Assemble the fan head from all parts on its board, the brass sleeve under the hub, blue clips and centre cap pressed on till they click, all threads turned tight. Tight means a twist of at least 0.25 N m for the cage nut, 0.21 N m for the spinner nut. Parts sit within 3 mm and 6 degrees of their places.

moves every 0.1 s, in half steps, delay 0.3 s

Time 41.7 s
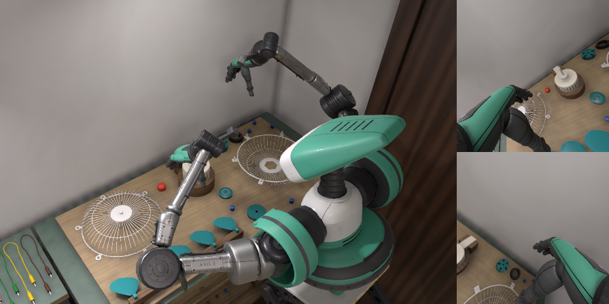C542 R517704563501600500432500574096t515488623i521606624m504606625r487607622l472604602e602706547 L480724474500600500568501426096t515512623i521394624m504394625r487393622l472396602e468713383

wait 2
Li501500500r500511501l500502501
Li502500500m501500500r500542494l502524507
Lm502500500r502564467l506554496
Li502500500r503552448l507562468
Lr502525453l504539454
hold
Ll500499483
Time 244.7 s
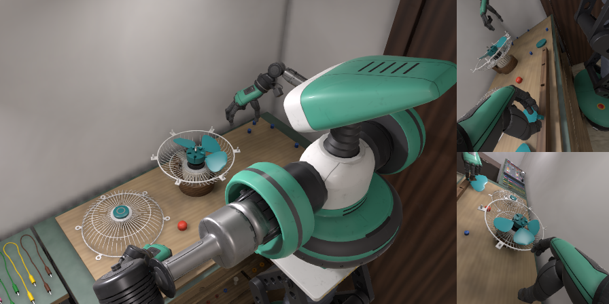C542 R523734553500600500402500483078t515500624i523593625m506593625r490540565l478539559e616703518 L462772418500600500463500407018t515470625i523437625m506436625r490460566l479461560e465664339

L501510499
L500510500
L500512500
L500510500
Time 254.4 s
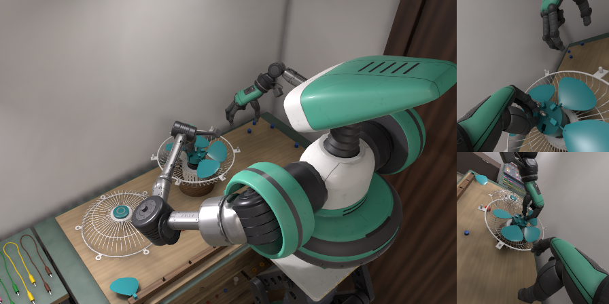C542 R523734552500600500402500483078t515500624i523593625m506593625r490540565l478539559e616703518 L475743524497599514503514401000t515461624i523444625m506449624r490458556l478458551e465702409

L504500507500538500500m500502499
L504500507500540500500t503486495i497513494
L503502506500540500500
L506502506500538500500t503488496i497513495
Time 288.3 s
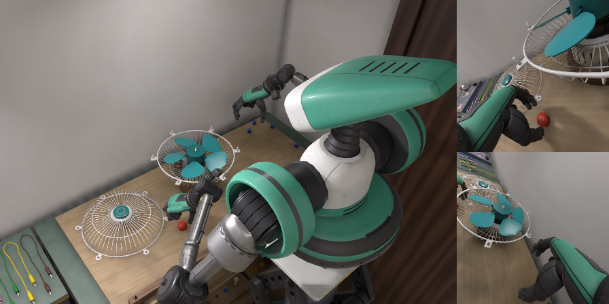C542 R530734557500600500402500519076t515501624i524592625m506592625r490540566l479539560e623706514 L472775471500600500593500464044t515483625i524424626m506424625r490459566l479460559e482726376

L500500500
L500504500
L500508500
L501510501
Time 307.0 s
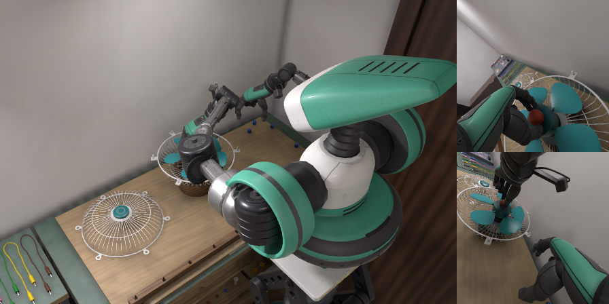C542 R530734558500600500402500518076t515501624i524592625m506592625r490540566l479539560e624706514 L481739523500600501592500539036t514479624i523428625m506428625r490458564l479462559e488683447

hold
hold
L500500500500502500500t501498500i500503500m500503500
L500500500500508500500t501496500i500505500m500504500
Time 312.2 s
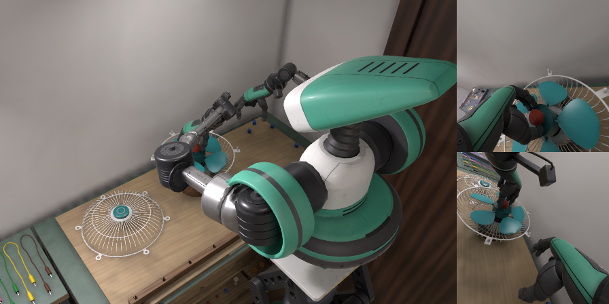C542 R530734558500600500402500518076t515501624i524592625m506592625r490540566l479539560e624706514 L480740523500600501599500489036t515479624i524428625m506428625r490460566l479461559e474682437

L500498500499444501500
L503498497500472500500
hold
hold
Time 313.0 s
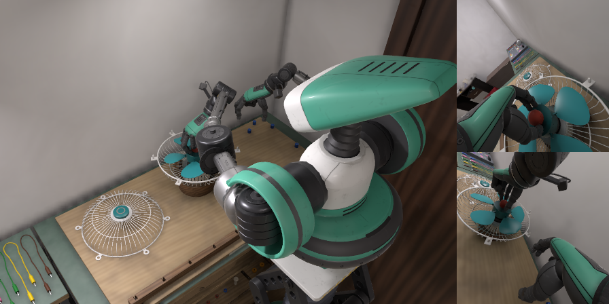C542 R530734558500600500402500518076t515501624i524592625m506592625r490540566l479539560e624706514 L481740522500600500582500557036t515479624i524428625m506428625r490460566l478461560e499680452

L500498500500508500500t500494500i500505500m500505500
L500500500500522500500i500505500m500505500
L499500499500540500500t500501500i500505500m500505500
L499500499500568500500i500505500m500505500
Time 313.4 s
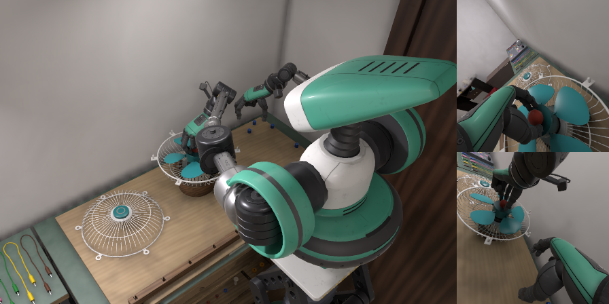C542 R530734558500600500402500518076t515501624i524592625m506592625r490540566l479539560e624706514 L481740522500600500583500556033t515478625i524430625m506430625r490460566l478461560e499680452

L500502497499592499500i500505500m500499500e405492448
L501500496499602499500i500505500m500498500
L503500497499604499500t500493499i500501500m500502500
L506500500499606499500t501487498i499503499m500506499r500500498l501499498e425484431
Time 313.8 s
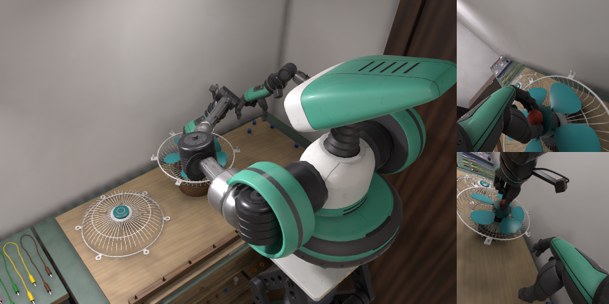C542 R530734558500600500402500518076t515501624i524592625m506592625r490540566l479539560e624706514 L481740523500600500598500521028t515478625i524436625m506435625r490460566l478461560e487681447

L506500500501606499500t501483496i499506497m500509497r500500497
L504500499501604499500i498509497l501500497e443484432
L504498499500604497500t501485496i498512496m499508497r500500497l501500497
L506498500500604497500t500487497r500500497
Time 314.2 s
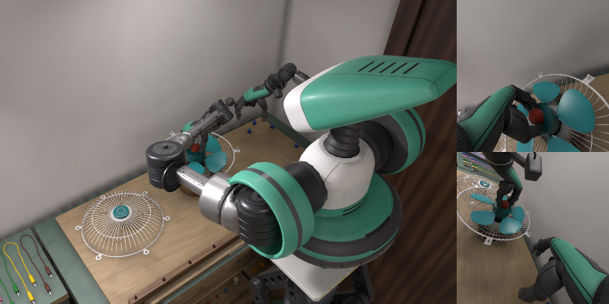C542 R530734558500600500402500518076t515501624i524592625m506592625r490540566l479539560e624706514 L481740523499600499585500447025t515475625i524434626m506436625r490460565l479461559e469678433

L503498500500600497500i499512497l500500498e477486463
L503498500501590499500t500486497r500500497l500500498
L501498501501580499500
L501498501500576497500r500499497l500499498
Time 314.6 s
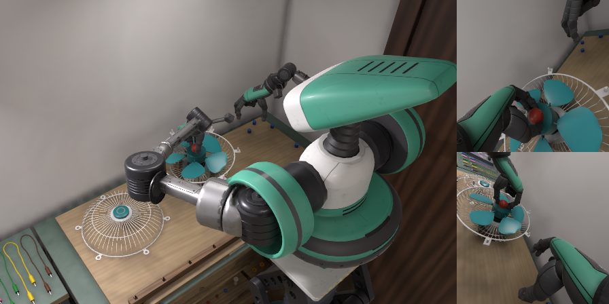C542 R530734558500600500402500518076t515501624i524592625m506592625r490540566l479539560e624706514 L481740523499600499524499403024t515474624i523434625m506436625r490460561l479460555e460676420

L501498501500578497500
L503498500500580497500
L503498500500586500500t502485496r500499498l500499498
L500498500500594500500e554510574
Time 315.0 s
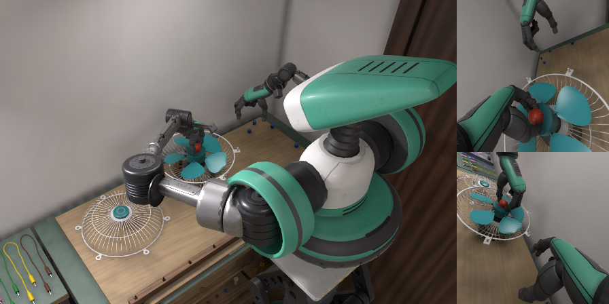C542 R530734558500600500402500518076t515501624i524592625m506592625r490540566l479539560e624706514 L481740523499600500465499406024t515475625i524435626m506437625r490459559l479460553e459676418

L500498500500590500500
L501498501500574500500r499499499
L501496499500552500500t501487497i498510497m500505498
Lt501489498i498509498m500504499r500499499
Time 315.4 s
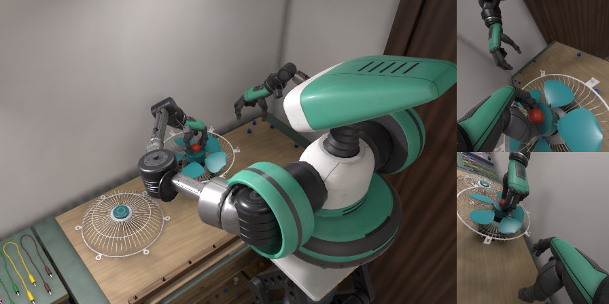C542 R530734558500600500402500518076t515501624i524592625m506592625r490540566l479539560e624706514 L481740523500600500416500446024t515475624i524435626m506437625r490458556l478459551e466681428

L499496499500506503500
hold
L499498499500500500500i499509497
L499498499
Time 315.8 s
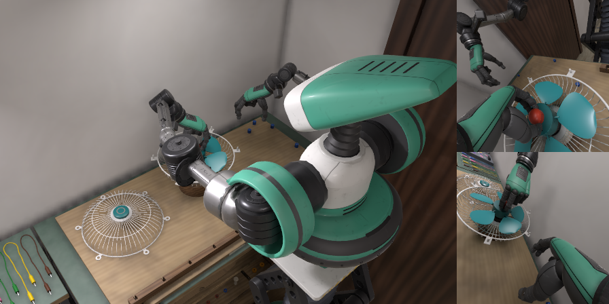C542 R530734558500600500402500518076t515501624i524592625m506592625r490540566l479539560e624706514 L482740523500600500403500474024t515475625i523435626m506437625r490458556l478459551e479680441

Lt500489497
Lt500491498i499508498
Lt500496499i500503499m500502499
L499496499500496500500t500501500i500499500m500499500
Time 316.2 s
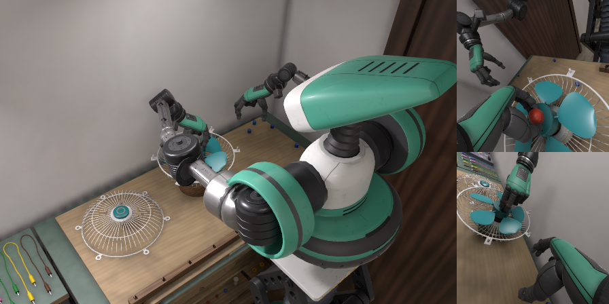C542 R530734558500600500402500518076t515501624i524592625m506592625r490540566l479539560e624706514 L482740523500600500403500475024t515475625i524435626m506436626r490457556l478459551e479680442

L499498499500482500500t500501500i500499500
L500498497500464500500t500502500i500499500m500498500
L499500496500438500500t500502500i500498500m500498500e428504425
L499500496500412500500t500505500i499495500m500495500r500500501
L500498497501406499500t500504500i500494500m500493500r500503503l501502503
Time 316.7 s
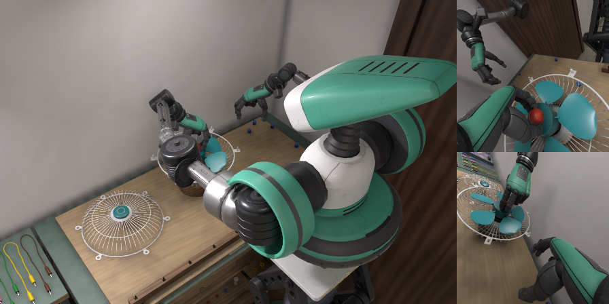C542 R530734558500600500402500518076t515501624i524592625m506592625r490540566l479539560e624706514 L482740523500600500405500469027t515477625i524433626m506435626r490457556l478459551e477681440

L503498497503412500500t500501500i500496499r500502506l500502505
L504498499501418499500t500498500m500497500r500501504l500501504e470464465
L503500500501422499500r500500506l500500502
L500500500501424499500l500499503
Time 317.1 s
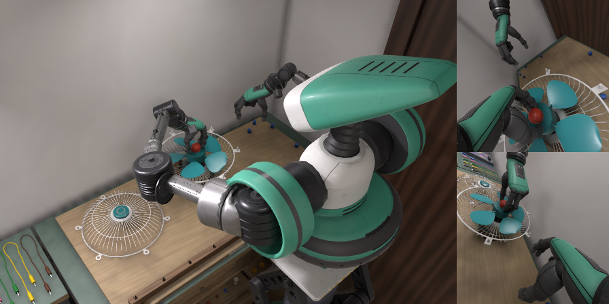C542 R530734558500600500402500518076t515501624i524592625m506592625r490540566l479539560e624706514 L481740523499600499436499423036t515481625i523429626m506430626r490458557l478459551e462680423

L501500499500424500500i500501500r500500504
L500498500500418500500
L499498501500412500500l500500501
L499498501500404500500r500500501l501501502
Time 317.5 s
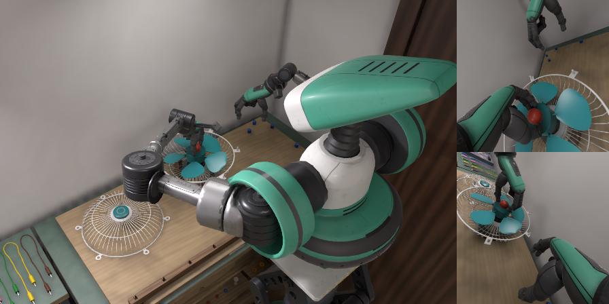C542 R530734558500600500402500518076t515501624i524592625m506592625r490540566l479539560e624706514 L481740523500600500489500401037t515479625i524427625m506427626r490460564l478460556e458673418

L499498501499396501500
L499500501499394501500e551512568
L499500501499394501500
L500498500499394501500
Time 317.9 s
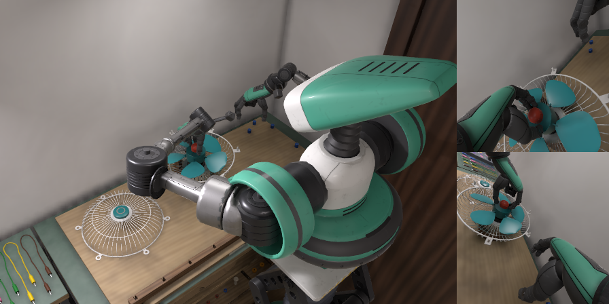C542 R530734558500600500402500518076t515501624i524592625m506592625r490540566l479539560e624706514 L481740522500600500550500413036t515479625i524428625m506427626r490460565l478460558e461673423

L501500499499392501500
L501500499499394501500e590514568
L501500499497400500500
L500498500499416499500
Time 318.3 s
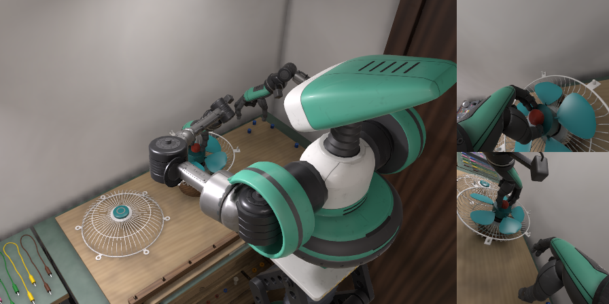C542 R530734558500600500402500518076t515501624i524592625m506592625r490540566l479539560e624706514 L481739523500600501596500473036t515479625i524428625m506427626r490460566l479461559e472676437

L501500499500436500500
L500500497499462501500
hold
hold
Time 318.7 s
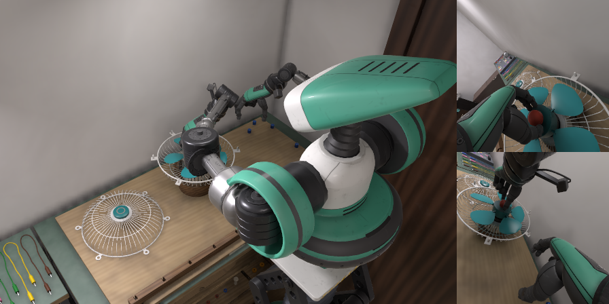C542 R530734558500600500402500518076t515501624i524592625m506592625r490540566l479539560e624706514 L481739523500600501591500542036t515479625i524428625m506427626r490460566l479461559e492679450

hold
L499500499500502500500t500497499i500501500m500503499
L501500499500508500500t500494499i500504500m500506499
L501500499500522500500t500495500i500504500
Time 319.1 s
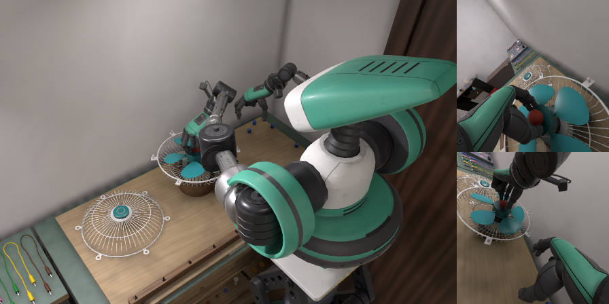C542 R530734558500600500402500518076t515501624i524592625m506592625r490540566l479539560e624706514 L481739523500600500582500557036t515479625i524428625m506427626r490460566l479461559e500679453

L500500500500540500500t500501500i500504500m500505500
L499500499500568500500i500504500m500504500e415492460
L500500497500592497500i500504500m500504500
L501502496500602497500i500504500m501499500
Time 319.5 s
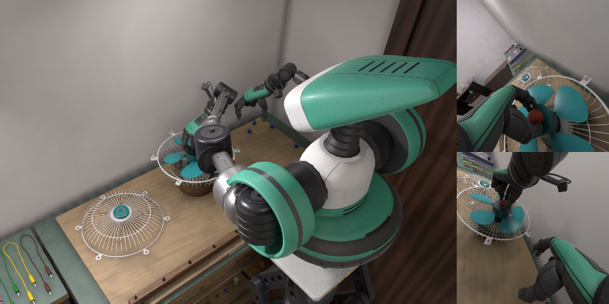C542 R530734558500600500402500518076t515501624i524592625m506592625r490540566l479539560e624706514 L481740523500600500586500551029t515476624i524431625m506432625r490460566l479461559e496679451

L503500497499604499500i500504500e417480434
L504500499499606499500i500504500
L506498500500606497500t500494499i500502499m500503499
L506500500501604499500t500489498i499505498m499507498r500500497l500500498e445484434
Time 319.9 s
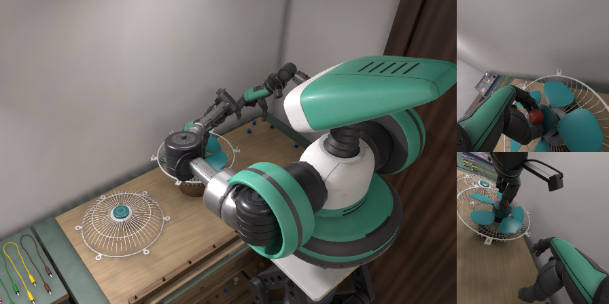C542 R530734558500600500402500518076t515501624i524592625m506592625r490540566l479539560e624706514 L481740523500600500600500492028t515479624i524435625m506435625r490460566l479461559e477677441

L506500500501604499500t501485497i498508497m499508497
L506498500500598497500l501500497
L504500499500592497500i499510497m500507498r500500497e479486465
L503500500501584499500l501499498
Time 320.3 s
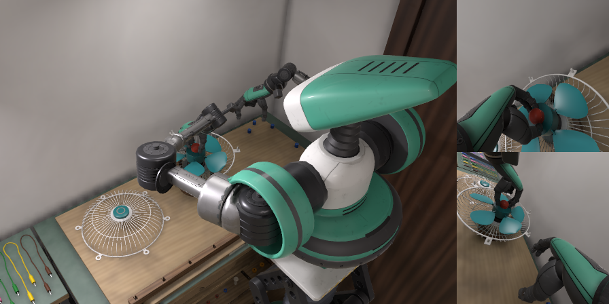C542 R530734558500600500402500518076t515501624i524592625m506592625r490540566l479539560e624706514 L481740523499600500566500425026t515476624i524434626m506435625r490460566l479461559e463674426

L503498500501576499500i499509498m500506499r500500497l500500498
L503500500500572497500m500506498r500500497l500500498
L501500501500574497500
L503500500500576497500r499500497l500500498
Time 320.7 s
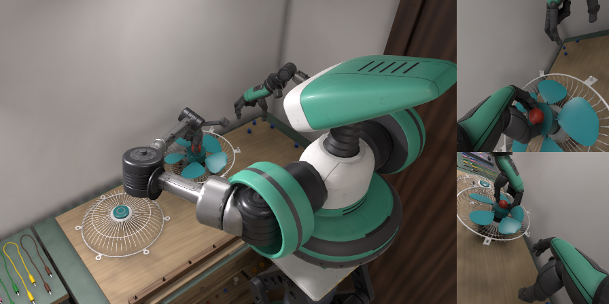C542 R530734558500600500402500518076t515501624i524592625m506592625r490540566l479539560e624706514 L481740523499600500503500400024t515475624i524434625m506436625r491460562l479460556e458671419

L503500500500580500500e531552534
L501500499500588500500
L500500500500594500500t500488497r500499499l500499498
L501500501500584500500
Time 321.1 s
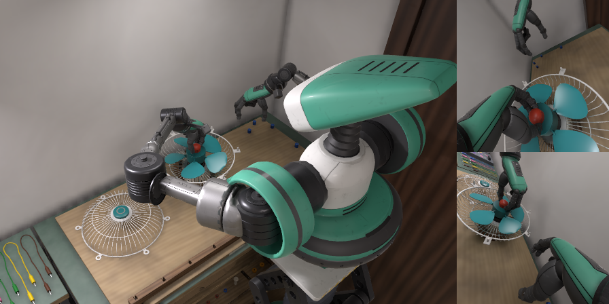C542 R530734558500600500402500518076t515501624i524592625m506592625r490540566l479539560e624706514 L481740523500600500451500413024t515475624i524435626m506436625r490460559l479460554e460677420

L501498499499566501500
L500498497499538501500t500492498i500506498m500504499r500499499l500499499
hold
Lm500503499r500499499
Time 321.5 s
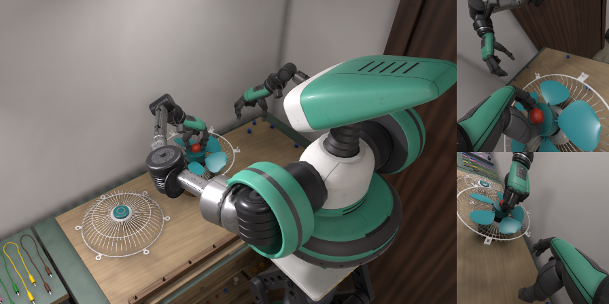C542 R530734558500600500402500518076t515501624i524592625m506592625r490540566l479539560e624706514 L482740523500600500409501459024t515475624i523435626m506436625r490459557l478459552e473682435

Li499505499r500498499
Lt501489498i499506499m500504498
Lt501494499i499503499m500503499r500499500
L499498499500496500500t500499500i500501500m500501500r500501500
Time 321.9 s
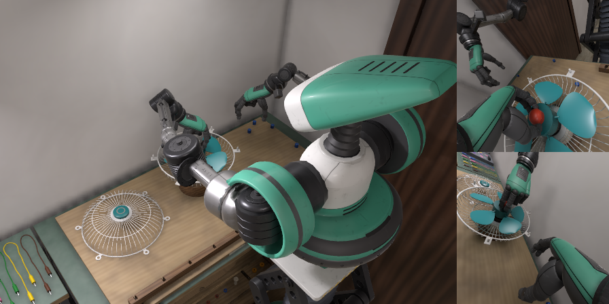C542 R530734558500600500402500518076t515501624i524592625m506592625r490540566l479539560e624706514 L482740523500600500403500475025t514476624i524435625m506436625r490458556l478459551e480681442

L497498497501488501500t500501500i500499500m500499500
L499498496501472501500t500502500i500499500m500498500r500501500
L499500496500448500500t500502500i500498500m500498500
L497500497500420500500t500503500i500497500m500498500e426508415
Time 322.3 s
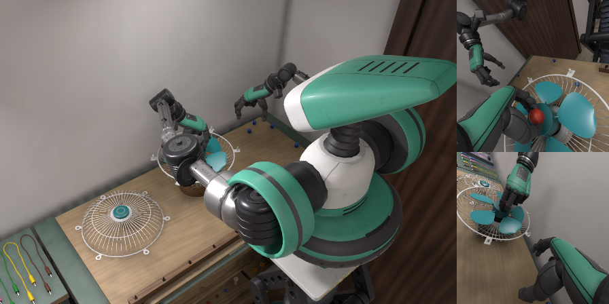C542 R530734558500600500402500518076t515501624i524592625m506592625r490540566l479539560e624706514 L482740523500600500403500474026t514476624i524435626m506436625r490457556l478459551e479681442

L499500499501406499500m500497500
L501498499501408499500t500501500i500498499m500498499e448478431
L503498497501414499500t500499500
L503498497503418500500r500500501l500500501
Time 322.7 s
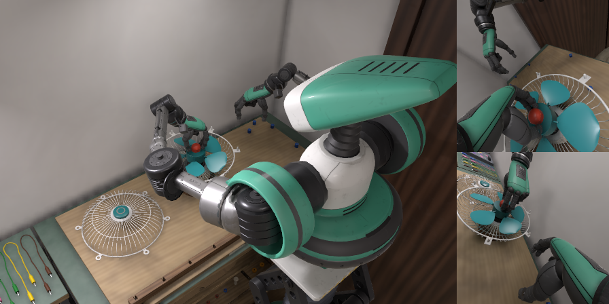C542 R530734558500600500402500518076t515501624i524592625m506592625r490540566l479539560e624706514 L481740523499600499419499441031t514478624i524432626m506433626r490458556l478459551e467683429

L503500500501420499500t501499500i500498500m500497500r500501502e487480484
L503500500501420499500
L500500500500416500500r500501502l501501502
L499498501500410500500r500500504l501501504
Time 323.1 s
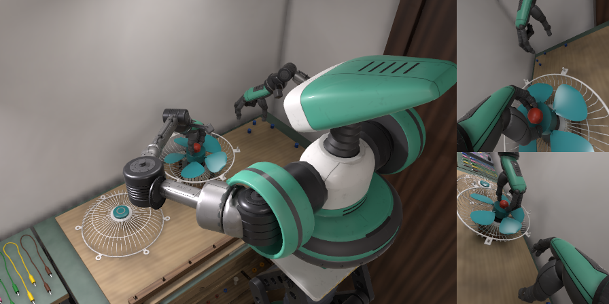C542 R530734558500600500402500518076t515501624i524592625m506592625r490540566l479539560e624706514 L481740522499600500471499404033t514479624i524430625m506430625r490458556l478459551e459677418

L499498501500402500500i500499500r500501503l500501504
L499498501499396501500l500501503e538510558
L499500501499394501500r500500502
L499498501500394503500r500500502l500500502
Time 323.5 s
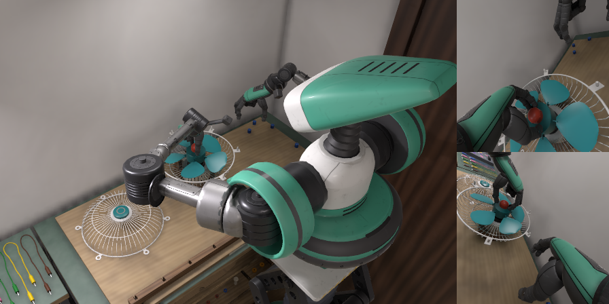C542 R530734558500600500402500518076t515501624i524592625m506592625r490540566l479539560e624706514 L481740522500600500532500405035t515479624i524429625m506428625r490459559l478459553e459677419

L500498500499394501500e569512572
L500500500499394501500r500500502
L500498500499394501500r500500502l501500502
L499500499497398500500r500500503l501501502
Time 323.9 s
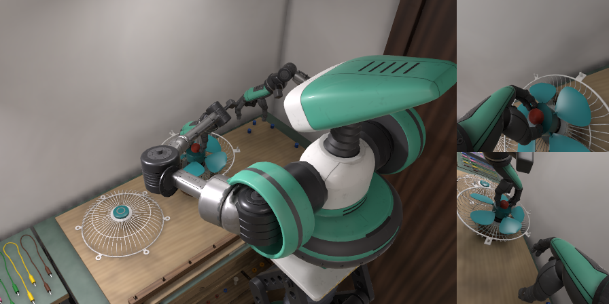C542 R530734558500600500402500518076t515501624i524592625m506592625r490540566l479539560e624706514 L481740523500600501588500453036t515478624i524428625m506428625r491460562l478460556e469680432

L500500497499414499500
L501500499500434500500
L500500497499460501500
L500498497
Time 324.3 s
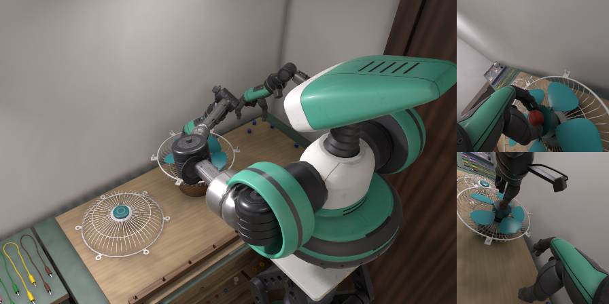C542 R530734558500600500402500518076t515501624i524592625m506592625r490540566l479539560e624706514 L480739523500600501596500528036t514479624i524428625m506428625r491460565l479460559e487682446

hold
hold
L500500500500502500500t500499500i500501500m500501500
L500500500500506500500i500504500m500504500
